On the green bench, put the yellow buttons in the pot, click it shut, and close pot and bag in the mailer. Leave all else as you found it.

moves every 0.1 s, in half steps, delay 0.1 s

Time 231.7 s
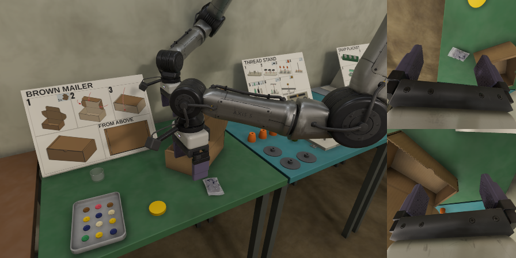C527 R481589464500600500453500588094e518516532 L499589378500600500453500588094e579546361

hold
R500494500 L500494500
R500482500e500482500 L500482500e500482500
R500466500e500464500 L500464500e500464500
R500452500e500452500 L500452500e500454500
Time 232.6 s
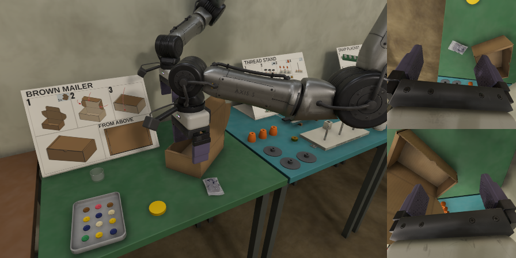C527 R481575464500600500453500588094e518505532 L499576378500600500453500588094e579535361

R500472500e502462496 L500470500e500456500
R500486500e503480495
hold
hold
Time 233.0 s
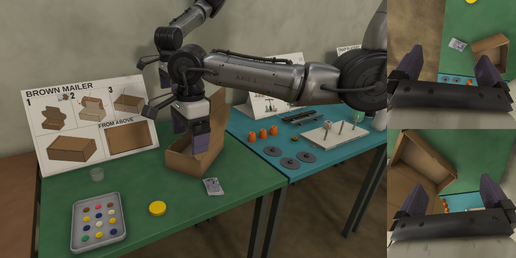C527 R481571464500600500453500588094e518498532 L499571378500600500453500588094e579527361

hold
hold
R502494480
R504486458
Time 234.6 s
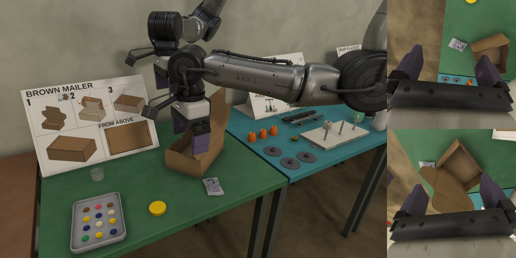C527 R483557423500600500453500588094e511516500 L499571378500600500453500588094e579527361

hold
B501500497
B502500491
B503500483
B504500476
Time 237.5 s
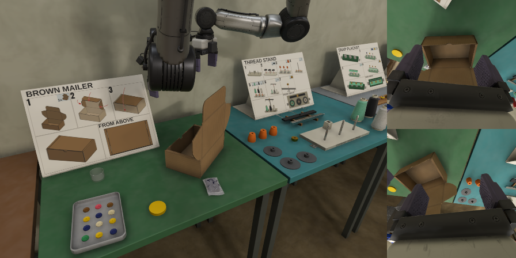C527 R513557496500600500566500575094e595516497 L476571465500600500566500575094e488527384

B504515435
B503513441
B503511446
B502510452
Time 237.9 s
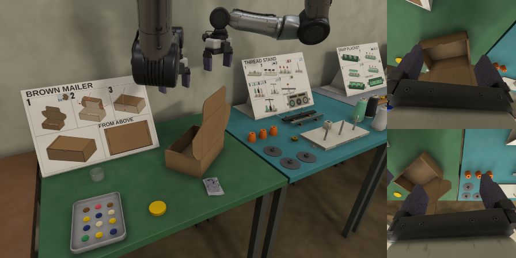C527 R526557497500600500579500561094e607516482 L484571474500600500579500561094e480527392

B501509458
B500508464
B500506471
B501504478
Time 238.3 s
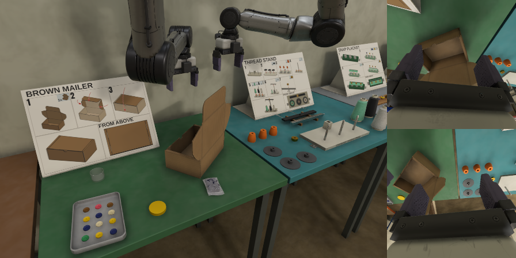C527 R536557496500600500586500551094e613516471 L491571478500600500586500550094e477527398

B501503485
B500501492
hold
hold
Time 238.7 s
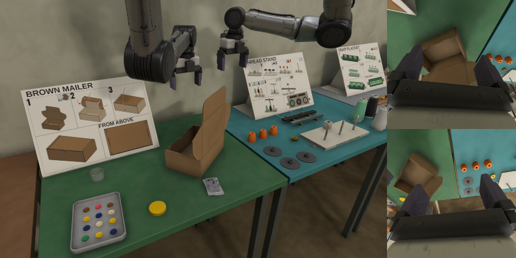C527 R539557496500600500589500546094e616516467 L493571480500600500589500546094e476527400

hold
hold
hold
hold
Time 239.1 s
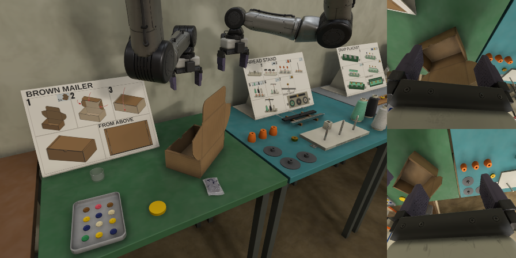C527 R539557496500600500589500546094e616516467 L493571480500600500589500546094e476527400

E508524
E530521
E562517
E596512
E625507
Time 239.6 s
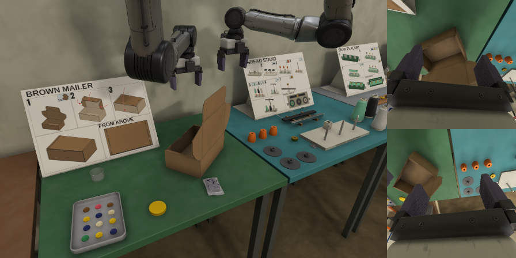C527 R539557496500600500589500546094e616516467 L493571480500600500589500546094e476527400

E644501
E651496
E646492
E629488
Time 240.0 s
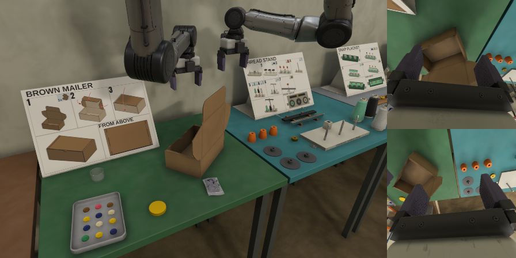C527 R539557496500600500589500546094e616516467 L493571480500600500589500546094e476527400

E602489
E567492
hold
hold
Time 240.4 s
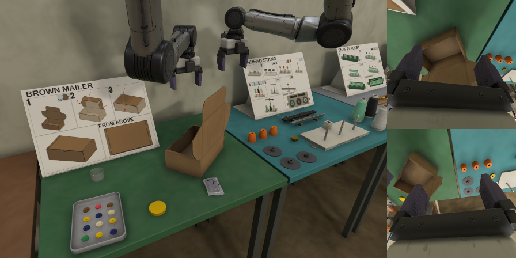C527 R539557496500600500589500546094e616516467 L493571480500600500589500546094e476527400

hold
hold
hold
hold
L489508481500500500460
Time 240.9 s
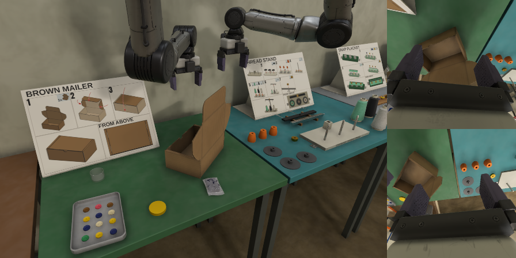C527 R539557496500600500589500546094e616516467 L493571480500600500589500546094e476527400

L477516461500500500460
L461526435500500500460
L452532422500502500460
L447536410500502500460
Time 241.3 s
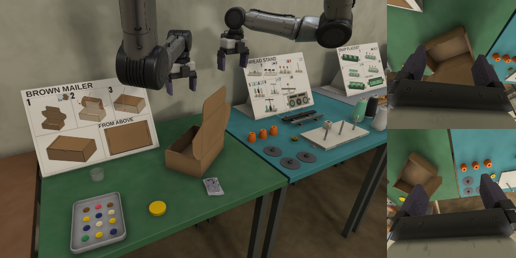C527 R539557496500600500589500546094e616516467 L488574471500600500589500546079e473529393

L447536410500502500460
L447536410500502500462
L448536413
L446536412
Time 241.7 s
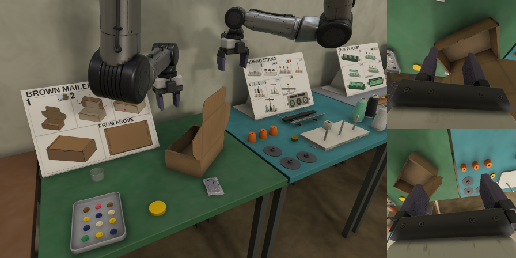C527 R539557496500600500589500546094e616516467 L477582452500600501589500545043e465529374

L446536412
L446536412
L449536411500502500500
L449536411
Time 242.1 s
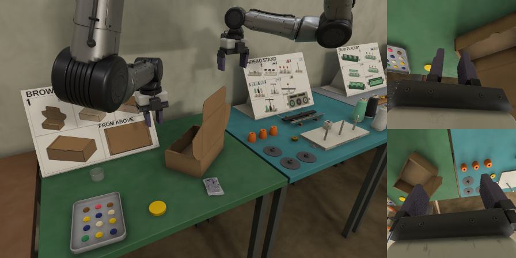C527 R539557496500600500589500546094e616516467 L466590433500600500590500544027e458526356

L448536413
L446536412e461464440
L446534412499502502500
L446534412
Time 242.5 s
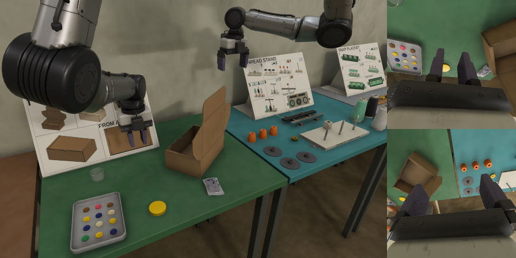C527 R539557496500600500589500546094e616516467 L455597415500600500590500544027e451519342

L448536413500502500500
L449536411
L447534410
L449534411
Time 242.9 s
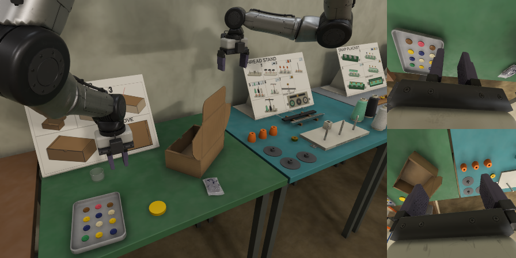C527 R539557496500600500589500546094e616516467 L445604396500600500591500543027e445511331

L448536413500502500500
L448536413
L449534415
L458528429
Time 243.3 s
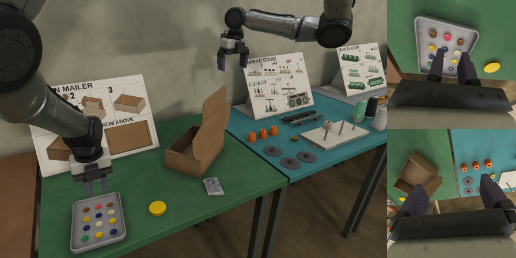C527 R539557496500600500589500546094e616516467 L434612378500600500591500542027e440505325

L468520448
L485510472
hold
hold
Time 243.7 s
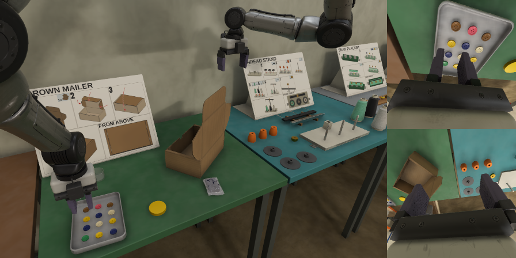C527 R539557496500600500589500546094e616516467 L428615369500600500591500542027e438502323

hold
hold
L499522502500502500495
L496544503
L498552504
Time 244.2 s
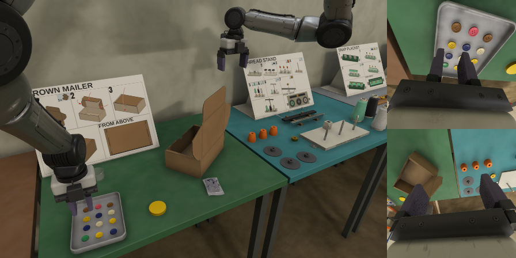C527 R539557495500600500589500546094e616516467 L428618369500600500591500541027e438503324

L499544502
L500526500
L500510500
hold
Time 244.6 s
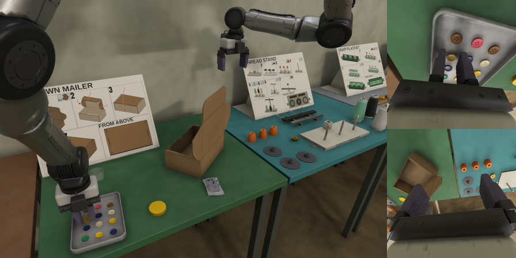C527 R539557496500600500589500546094e616516467 L428626369500600500591500541022e440509330

hold
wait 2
L500500500
L500504500
L500506500
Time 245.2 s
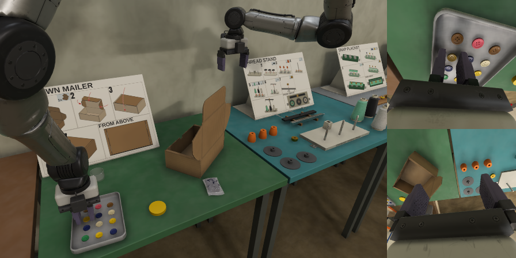C527 R539557496500600500589500546094e616516467 L428626369500600500591500541022e440509330

L500506500
L500506500
L502506501
L502506501
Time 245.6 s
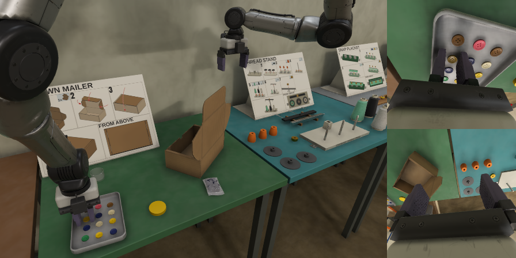C527 R539557496500600500589500546094e616516467 L428628369500600500591500541022e441509331

L500506500
L500506500
L500500500
hold
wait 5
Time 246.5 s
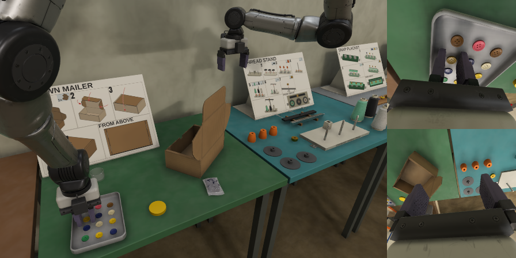C527 R539557496500600500589500546094e616516467 L428628369500600500591500541022e441510332

L500500500500500500491
hold
hold
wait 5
L500480500
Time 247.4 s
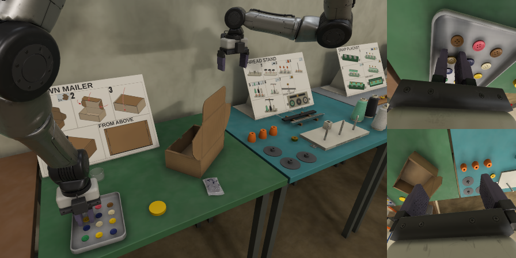C527 R539557496500600500589500546094e616516467 L428628369500600500591500541017e441510332

L497460505
L491450531
L487454565
L484468597
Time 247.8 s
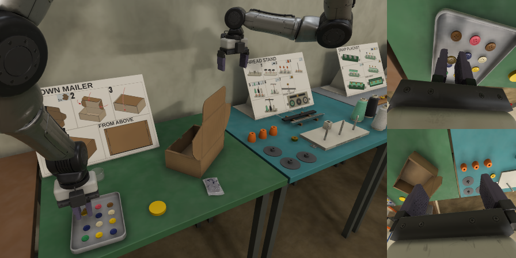C527 R539557495500600500589500546094e616516467 L427621371500600500591500541017e439506328

L482484610
L481494616
L481496616
L481498612
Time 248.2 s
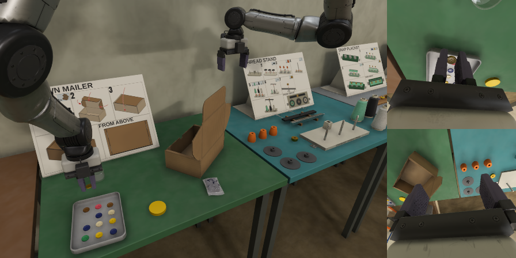C527 R539557496500600500589500546094e616516467 L424617393500600500591500541017e436511338

L482502601
L488512568
L495520531
L502516505
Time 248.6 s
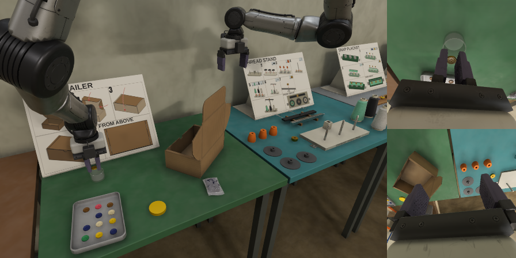C527 R539557496500600500589500546094e616516467 L420617413500600500591500541017e436517354

L500506500
hold
hold
L502506501
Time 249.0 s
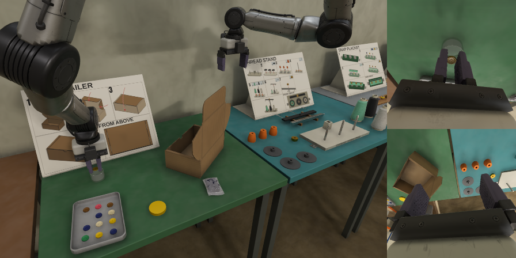C527 R539557496500600500589500546094e616516467 L420620414500600500591500541017e437518356

L502510501498500499510
hold
L500502500500500500500
hold
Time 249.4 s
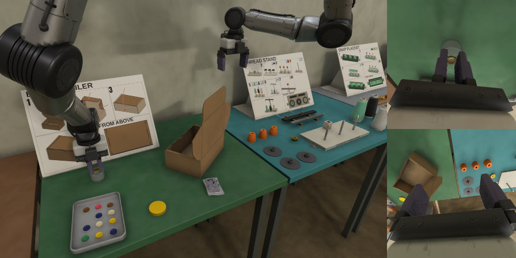C527 R539557496500600500589500546094e616516467 L420621414500600500591500541017e437518357

hold
hold
L499498497
L504488493
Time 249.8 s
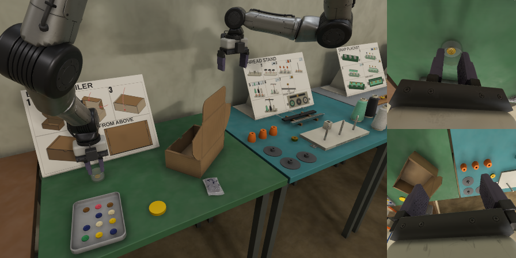C527 R539557496500600500589500546094e616516467 L420621414500600500591500541027e437518357

L510478480
L527480451
L545490422500502500500
L556496405500504500500
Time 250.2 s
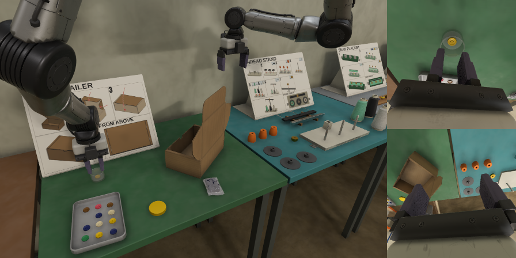C527 R539557496500600500589500546094e616516467 L422617410500600500591500541027e437516350

L556498405
L552500408500502500500
L553500406
L554500404500504500500
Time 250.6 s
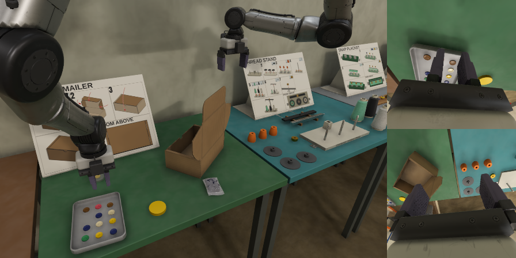C527 R539557496500600500589500546094e616516467 L434617390500600500592500539027e441511334

L552500407
L543500425
L532500447498502499500
L516500472
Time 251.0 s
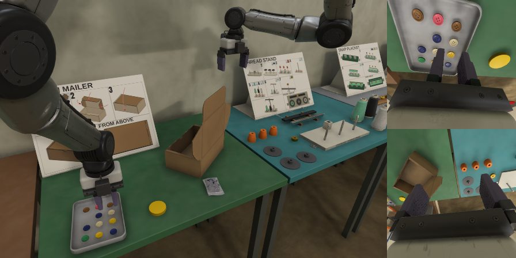C527 R539557495500600500589500546094e616516467 L444617371500600500593500537027e446505322

hold
hold
hold
hold
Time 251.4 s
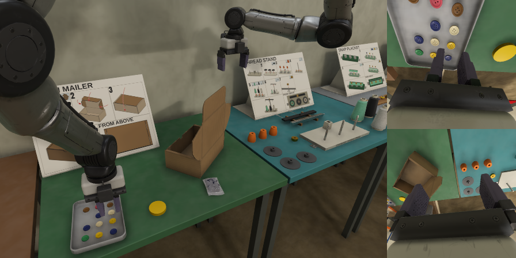C527 R539557496500600500589500546094e616516467 L447617368500600499593500537027e447504320

L501516498502500501496
L501532498
L501540498
L500536500
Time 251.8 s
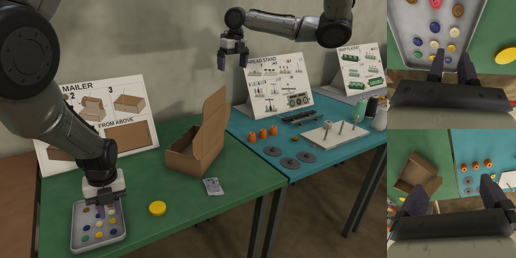C527 R539557496500600500589500546094e616516467 L447620368500600500593500537027e448506322

L500528500
L500520500
L500512500
L500508500
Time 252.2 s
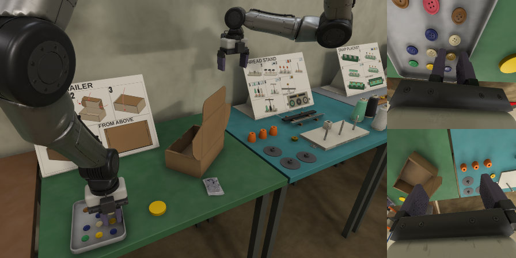C527 R539557496500600500589500546094e616516467 L447626368500600500593500537023e450510326

L500508500
hold
L500504500
hold
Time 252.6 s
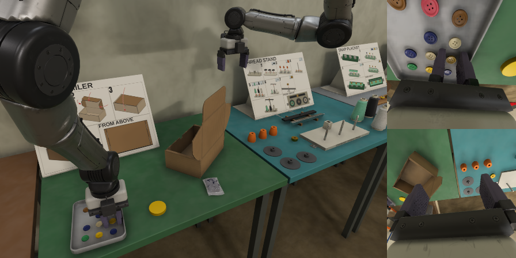C527 R539557496500600500589500546094e616516467 L447628368500600500593500537023e450511327

L500500500500500500490
hold
hold
hold
hold
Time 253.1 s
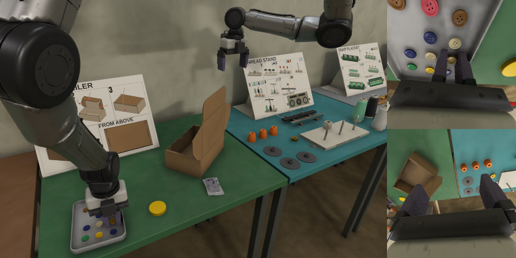C527 R539557496500600500589500546094e616516467 L447628368500600500593500537017e450511327

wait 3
L500482500
L498464504
L484452523
L472454551
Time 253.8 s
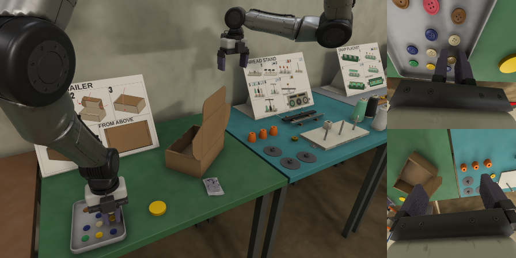C527 R539557496500600500589500546094e616516467 L447624368500600500593500537017e449509325

L455468578
L449486591
L446498596
L448500597
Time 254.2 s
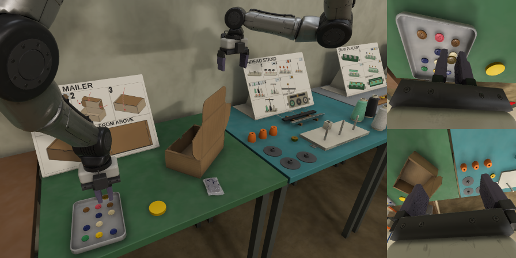C527 R539557496500600500589500546094e616516467 L438617382500600500593500537017e442509329

L448498597
L446498596
L448500593
L453506584
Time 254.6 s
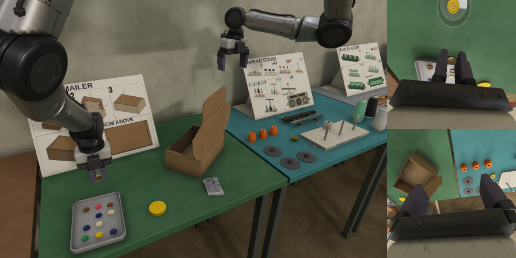C527 R539557496500600500589500546094e616516467 L427617402500600500593500537017e438514344

L470514554
L488520523
L499516502
hold
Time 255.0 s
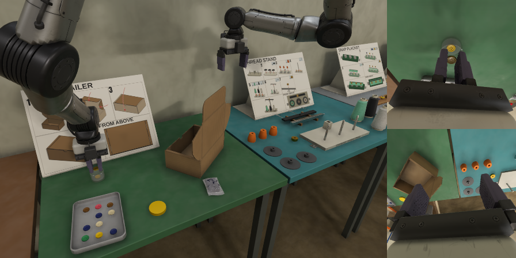C527 R539557496500600500589500546094e616516467 L420620414500600500593500537017e436518356

hold
hold
L500500500500500500511
hold
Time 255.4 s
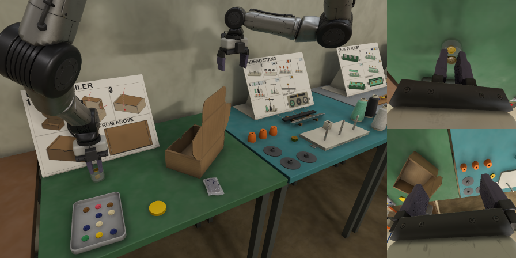C527 R539557496500600500589500546094e616516467 L420621414500600500593500537017e437518357

hold
hold
hold
hold
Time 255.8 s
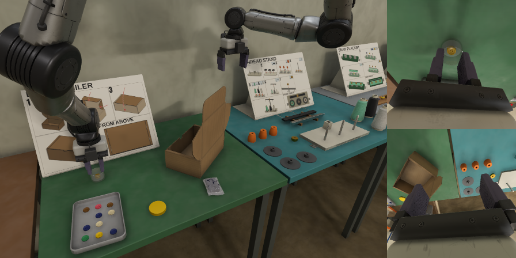C527 R539557496500600500589500546094e616516467 L420621414500600500593500537028e437518357

L501498498
L503488490500494500500
L507478477500482500500
L518480447500460500500
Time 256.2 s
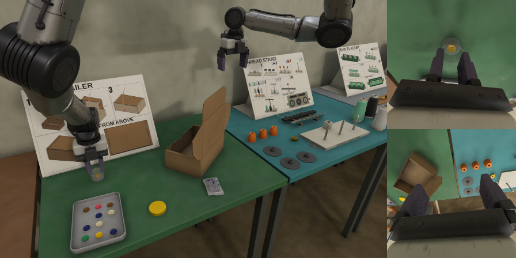C527 R539557496500600500589500546094e616516467 L421619413500600500592500540028e437518356

L530490419500440500500
L535498401500428500500
L534500403500426500500e547486421
L533500405500428500500e554484426
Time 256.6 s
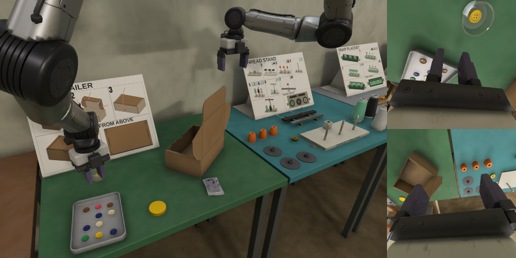C527 R539557496500600500589500546094e616516467 L427617396500600500567500575028e443515341

L535500406500428500500
L537502402500426500500
L536500404500428500500
L534500403500428500500
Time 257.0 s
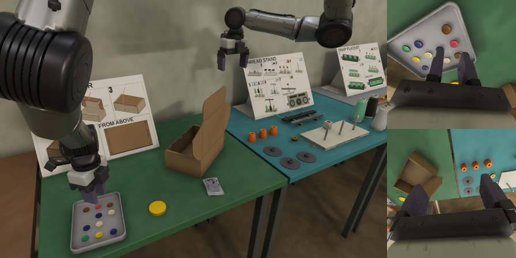C527 R539557496500600500589500546094e616516467 L434617376500600500520500598028e456512326

L534500407500430500500
L529500422500442500500
L519500445500458500500
L510500471500478500500
